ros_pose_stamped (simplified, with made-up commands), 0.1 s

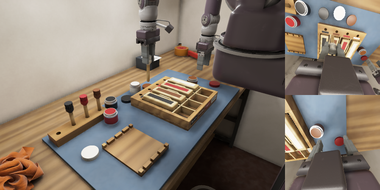R 342 -319 918, 1 0 -100, 0 -100 0, 70. L 462 -14 1010, 0 1 -100, 1 -100 -1, 27. Base. Camera -7 579 1276, 56 -66 -50, -77 -64 -2
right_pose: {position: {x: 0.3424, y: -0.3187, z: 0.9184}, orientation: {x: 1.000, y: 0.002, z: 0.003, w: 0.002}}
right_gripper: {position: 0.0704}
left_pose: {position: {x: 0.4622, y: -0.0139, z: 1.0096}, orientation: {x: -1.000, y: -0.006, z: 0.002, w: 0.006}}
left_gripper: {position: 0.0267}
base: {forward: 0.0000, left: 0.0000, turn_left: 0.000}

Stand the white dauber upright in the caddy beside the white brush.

right_pose: {position: {x: 0.3424, y: -0.3187, z: 0.9183}, orientation: {x: 1.000, y: 0.002, z: 0.003, w: 0.001}}
left_pose: {position: {x: 0.4656, y: -0.0708, z: 1.0080}, orientation: {x: -1.000, y: -0.005, z: 0.001, w: 0.001}}
left_gripper: {position: 0.0170}
base: {forward: -0.0001, left: 0.0001, turn_left: 0.000}
